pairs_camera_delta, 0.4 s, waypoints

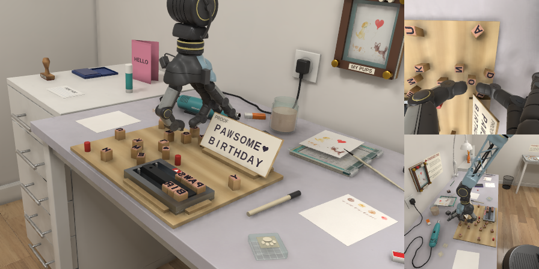R -37 -18 961, -6 92 38, 77 -20 60, 16, tips 0 -21 158, 30 125 157, 0 19 160, -30 125 157. Base. Camera 399, 5 -92 -38

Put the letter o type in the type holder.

position x=+0 y=+13 z=+6 grip=-1 thumb thumb_x=+0 thumb_y=+0 thumb_z=+0 index index_x=+0 index_y=+0 index_z=+0 middle middle_x=+0 middle_y=+0 middle_z=+0 ring ring_x=+0 ring_y=+0 ring_z=+0 | base forward=+0 left=+0 turn_left=+0.0
